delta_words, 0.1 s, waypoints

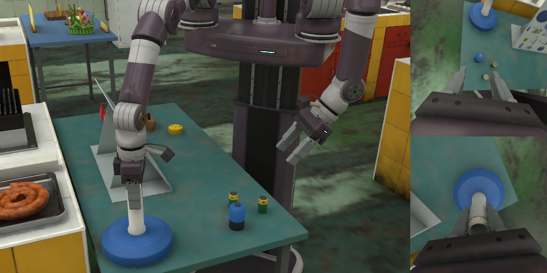R -167 625 976, 1 100 1, 3 1 -100, 38. L 219 530 1056, -60 80 -5, -26 -14 96, 56. Base. Camera 766, 0 42 91, 100 -1 0

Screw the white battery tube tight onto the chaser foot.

R left 3 near 3 tipaway 1 cw 53 tipleft 1 close 11 L left 21 down 92 away 45 tipnear 6 cw 15 tipleft 8 B501500500
